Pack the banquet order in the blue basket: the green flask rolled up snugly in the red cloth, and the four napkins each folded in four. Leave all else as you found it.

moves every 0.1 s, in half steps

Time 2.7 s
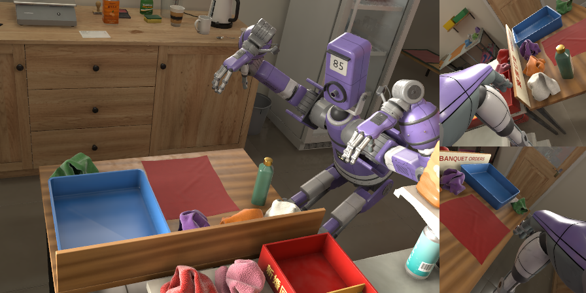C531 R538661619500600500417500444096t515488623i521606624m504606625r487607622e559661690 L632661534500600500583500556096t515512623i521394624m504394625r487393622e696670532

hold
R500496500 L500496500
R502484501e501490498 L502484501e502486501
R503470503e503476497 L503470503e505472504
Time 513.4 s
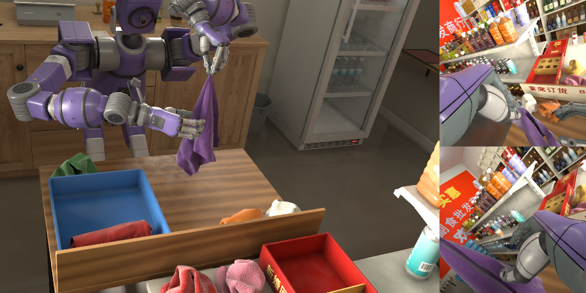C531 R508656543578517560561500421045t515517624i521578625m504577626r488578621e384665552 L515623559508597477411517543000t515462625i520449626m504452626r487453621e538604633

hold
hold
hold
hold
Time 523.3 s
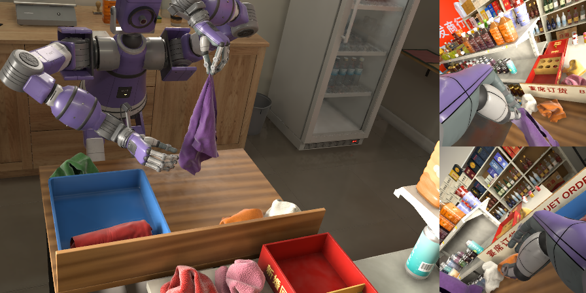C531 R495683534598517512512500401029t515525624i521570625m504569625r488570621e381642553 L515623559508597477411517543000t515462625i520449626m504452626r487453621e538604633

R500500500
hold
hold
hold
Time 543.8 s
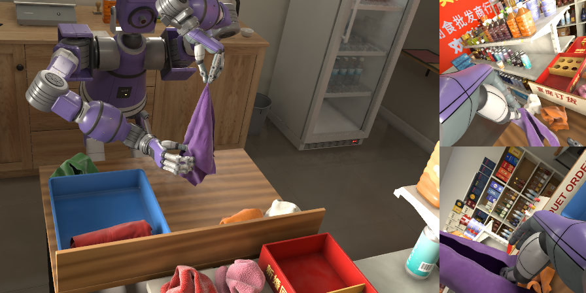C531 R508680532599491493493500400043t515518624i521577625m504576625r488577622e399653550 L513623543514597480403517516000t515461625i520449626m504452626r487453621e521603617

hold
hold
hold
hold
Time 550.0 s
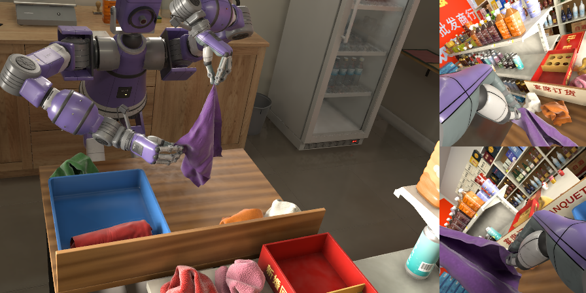C531 R498679537592514536536498407000t513540625i519550626m504548626r488547622e380645553 L519627551510598482407516533000t515461625i520449626m504452626r487453621e534605625

R491490511495472515500 L514510520503512503500
R492490512497474513500 L514512520504510501500
R492492506495480515500e465592510 L514510520503510500500
R486494501491484516500e474592512 L514510517502510501500
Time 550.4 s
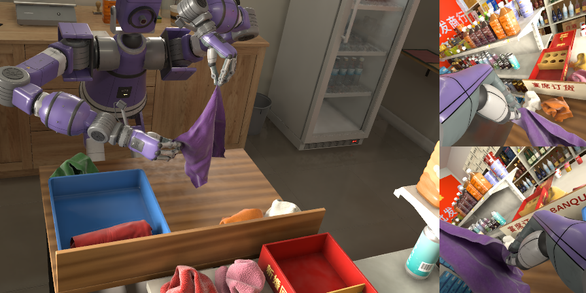C531 R496678539583525549551500414000t513541625i519550626m504548626r488547622e373656554 L522629556508598483410515540000t515461625i520449626m504452626r487453621e539607630

R485490508488486516500e485548508 L516510519502512501500
R487482515487486518500 L517512523504514501500
R488482516484488521500 L519514527504516501500
R487478518483488522500 L519514530504518501500
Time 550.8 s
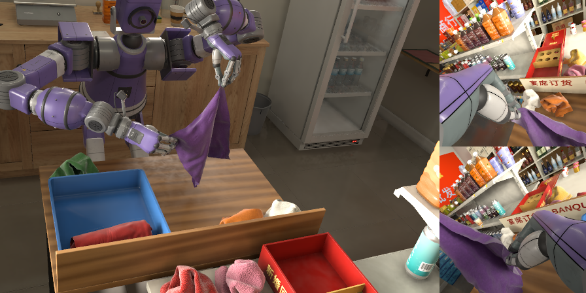C531 R493676542574541553559499419000t513541625i519550626m504548626r488547622e370659555 L525631560506599484414513550000t515461625i520449626m504452626r487453621e545610636

R487480521482488524500 L519516530504518501500
R489480519482488524500 L519516527504518501500
R489480519483488522500 L519518527504516501500
R492480522483492522500 L517518526503516503500e530534526
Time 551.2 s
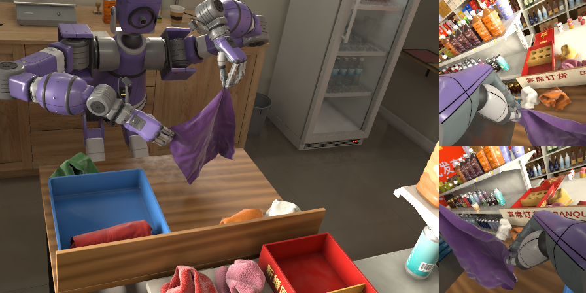C531 R490672546562558553565500424000t513541625i519550626m504548626r488547622e370652555 L529635566503599486421511560000t515461625i520450626m504452626r487453621e551615643

R493478523483498522500 L516516527504518501500
R493476523482504524500 L515516526504518501500
R492476522482506524500 L513516525504518501500
R492472522482508524500e512440508 L513516525503516503500e520534523
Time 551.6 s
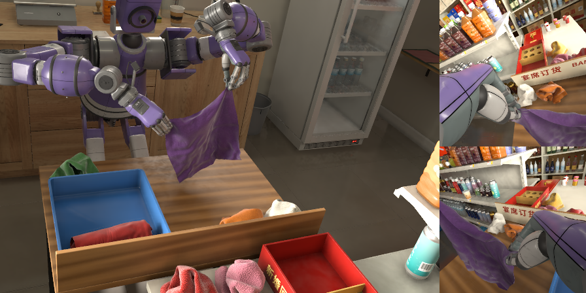C531 R488669550553572544564500423000t513541625i519550626m504548626r488547622e372641556 L531638571501599488428509569000t515461625i520450626m504452626r487453621e556621649

R493474523482510524500 L513516525504516501500e520536523
R495474524482510524500 L514518523504516501500
R493476523483510522500 L512518523504516501500
R493476523483508522500 L510520522503516503500
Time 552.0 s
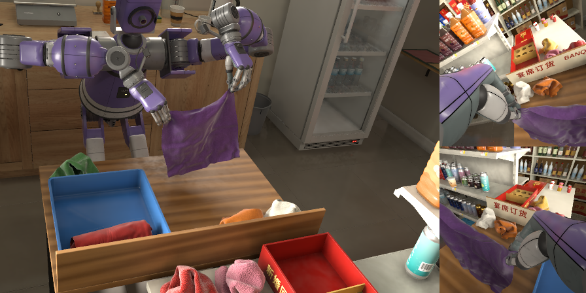C531 R486663554542586529557500418000t513541625i519550626m504548626r488547622e375630557 L534642576499600491438506578000t515461625i520450626m504452626r487453621e560627654

R495480524483510522500 L510522522504518501500
R496482523483512525500 L512524523504518501500
R497484521486514525500e543458508 L510526522504516501500
R497484524489512525500e547472504 L509526521502516501500
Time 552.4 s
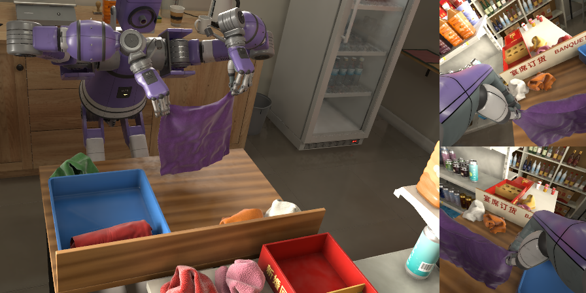C531 R485660559528595516549501413000t513541625i519550626m504547625r488547622e382620559 L536647581497600494447503585000t515461625i520450626m504452626r487453621e562633661

R497484524487512524500e551478502 L509530521502516501500
R500486524486514525500e556478503 L510532522504516501500
R500486524486514525500e560480504 L510532522504518501500
R500490524489514525500e561484506 L509534521504516501500
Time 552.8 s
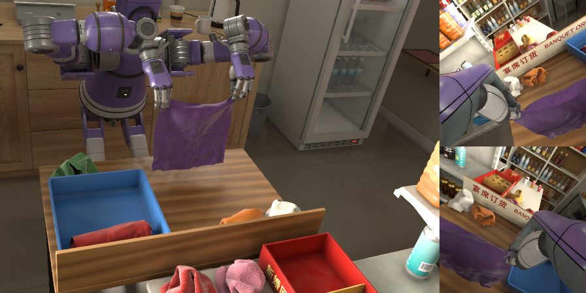C531 R484657563512599506541500409000t514541625i519550626m504547625r488547622e394616560 L538654586496600497458501591000t515461625i520450626m504452626r487453621e564638668

R499492520490510521500e551490505 L504528517503514503500
R501496511 L502516510502508501500
hold
R498500499500500500500
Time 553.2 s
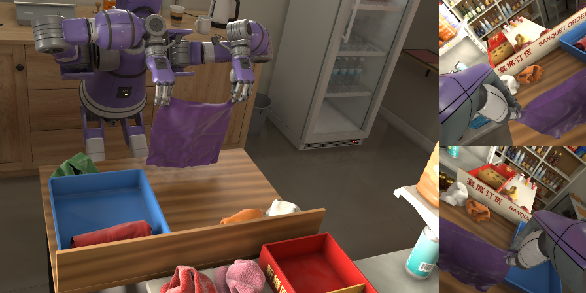C531 R483656565505600502538500407000t514541625i519551626m504547625r488547622e400615561 L539657588495600498463500593000t515461625i520449626m504452626r487453621e564641672

hold
hold
hold
hold
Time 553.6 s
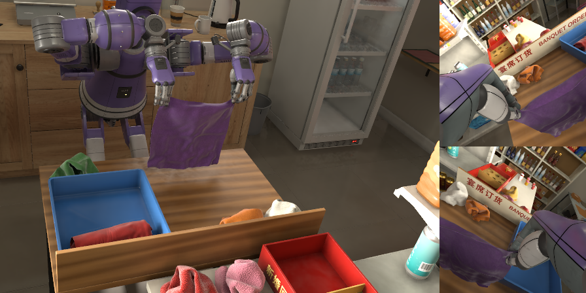C531 R483656565505600502538500407000t514541625i519551626m504547625r488547622e400615561 L539656587495600498463500593000t515461625i520449626m504452626r487453621e564641672

hold
hold
hold
hold
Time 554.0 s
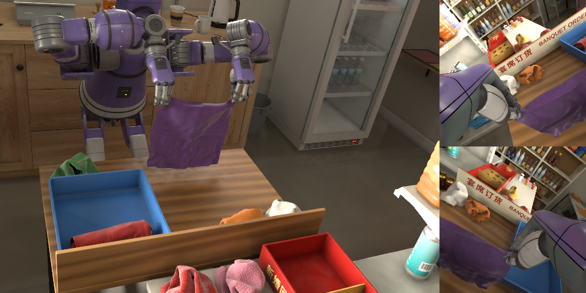C531 R483656565505600502538500407000t514541625i519551626m504547625r488547622e400615561 L539656587495600498463500593000t515461625i520449626m504452626r487453621e564641672

hold
hold
hold
R501504498 L501504498
R500508497 L503508497
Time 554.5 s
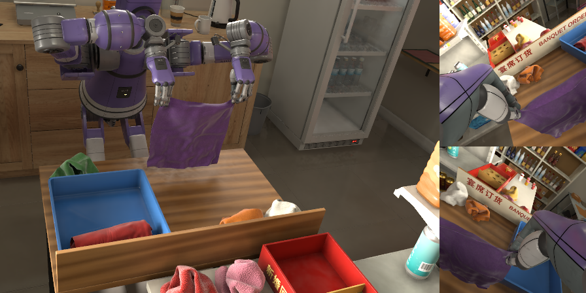C531 R483657565505600502538500407000t514541625i519551626m504547625r488547622e400615560 L539657587495600498463500593000t515461625i520449626m504452626r487453621e564641672

R500510494 L503510497
R500510494 L503510497
R500510494 L504510498
R498510496 L504508498
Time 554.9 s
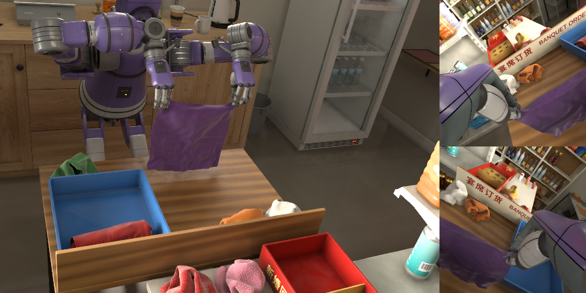C531 R483659564505600502538500407000t514541625i519551626m504547625r488547622e400616560 L540659587495600498462500593000t515461625i520449626m504452626r487453621e564641672

L503506497
L501502498
L500500500
hold
hold
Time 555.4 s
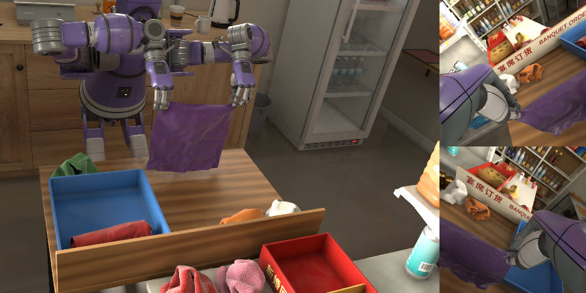C531 R483659564505600502538500407000t514541625i519551626m504547625r488547622e400616560 L540659587495600498463500593000t515461625i520449626m504452626r487453621e564642672

hold
hold
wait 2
R501506498 L501506498
R501510496 L503510497
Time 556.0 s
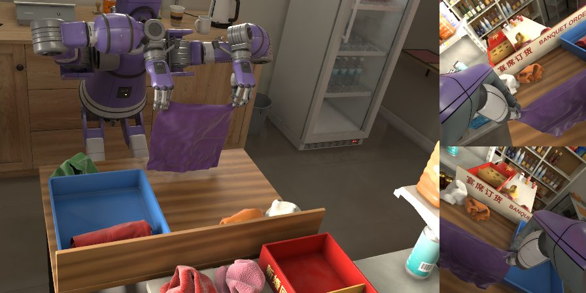C531 R483660563505600502538500407000t514541625i519551626m504547625r488547622e400616559 L540660586495600498463500593000t515461625i520449626m504452626r487453621e564642672

R500514494 L505512497
R500512494 L505510497
L503508497
hold
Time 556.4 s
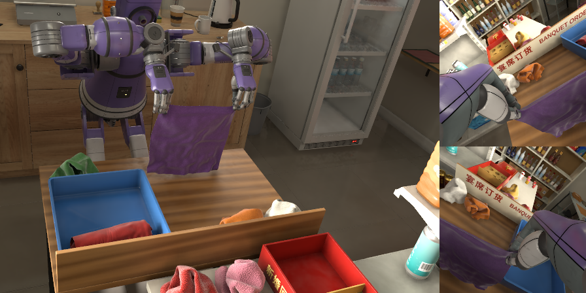C531 R483662563505600502538500407000t514541625i519551626m504547625r488547622e400618559 L541662586495600498463500593000t515461625i520449626m504452626r487453621e564643673

hold
hold
hold
hold
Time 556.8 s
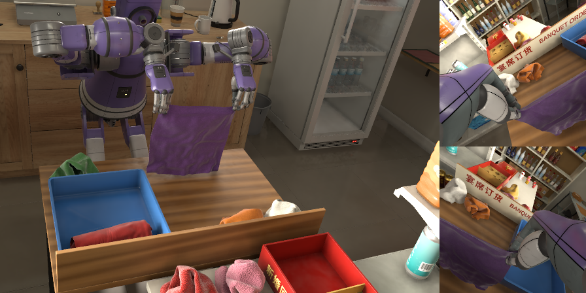C531 R483662563505600502538500407000t514541625i519551626m504547625r488547622e400618559 L541662586495600498463500593000t515461625i520449626m504452626r487453621e564643672

hold
hold
hold
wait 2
R501510493 L502510494
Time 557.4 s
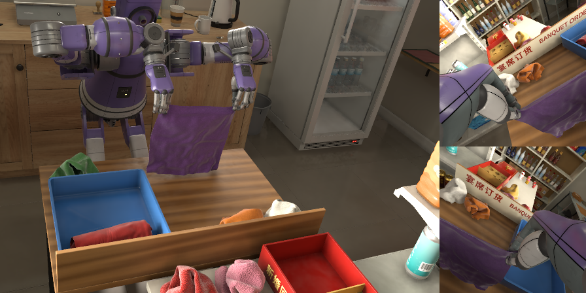C531 R483662563505600502538500407000t514541625i519551626m504547625r488547622e400618559 L541662586495600498463500593000t515461625i520449626m504452626r487453621e564643672

R506518484 L506518487
R509520474 L511520475
R513518466 L513516466
R516516461 L516514461
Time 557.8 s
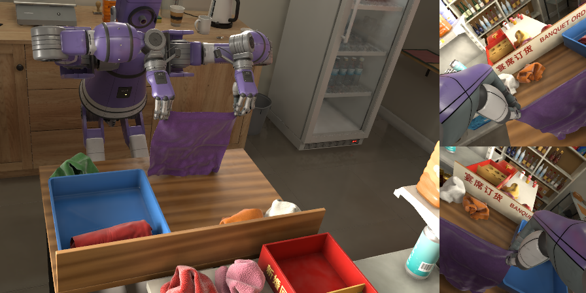C531 R485666558505600502538500407000t514541625i519551626m504547625r488547622e400621557 L542666581495600498463500593000t515461625i520449626m504452626r487453621e565643670

R518514458e511510496 L518514458
R517514456 L518514455
R515514458 L518516458
R517518459 L517518459
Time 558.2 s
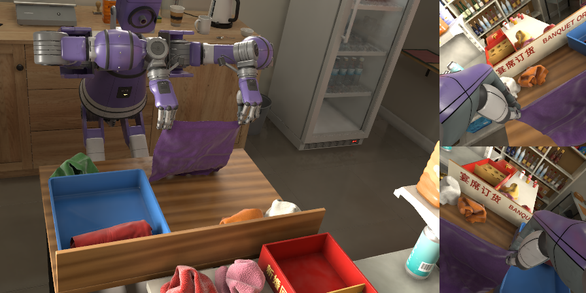C531 R488669549505600502538500407000t514541625i519551626m504547625r488547622e402624556 L546668572495600498463500593000t515461625i520449626m504452626r487453621e565643663

R517520462 L516522461
R514524462 L516522463e498498477
R514524462 L513524464e497494476
R514524462 L515524465e498502477
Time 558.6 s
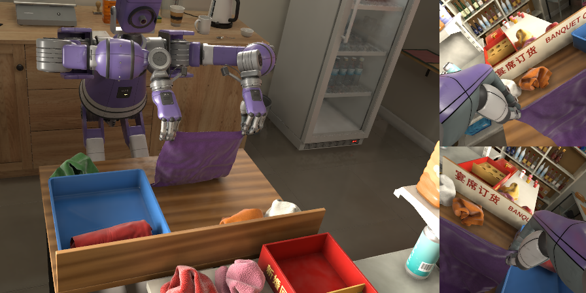C531 R492673541505600502538500407000t514541625i519551626m504547625r488547622e404628555 L549673564495600498463500593000t515461625i520449626m504452626r487453621e564643658

R515526465 L515526465e498506475
R515526465 L516526463
R515530465 L515528465
R515528465 L515528465
